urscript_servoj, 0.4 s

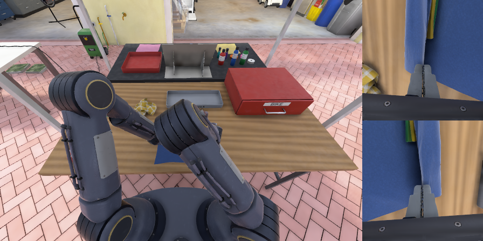R joints -60 65 -62 126 -49 -26 -12, 477 -136 32, 57 0 -82, 82 0 57, 2. L joints -23 42 -8 125 -124 26 44, 475 108 33, 56 1 -83, -83 0 -56, 2. Torso joints 466. Base. Head 0 52. Camera 48 0 693, 62 0 -78, 0 -100 0
servoj([-1.0515, 1.1292, -1.0804, 2.1961, -0.8625, -0.4488, -0.2080]) # right
rq_move(251) # right
servoj([-0.4027, 0.7311, -0.1425, 2.1730, -2.1696, 0.4581, 0.7659]) # left
rq_move(251) # left
set_torso([0.466])
set_base([0.000, 0.000, 0.0000])
set_head([-0.0013, 0.8997])

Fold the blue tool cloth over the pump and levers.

servoj([-1.0501, 1.1258, -1.0806, 2.1964, -0.8664, -0.4472, -0.2081]) # right
rq_move(209) # right
servoj([-0.3999, 0.7324, -0.1413, 2.1731, -2.1725, 0.4584, 0.7676]) # left
rq_move(209) # left
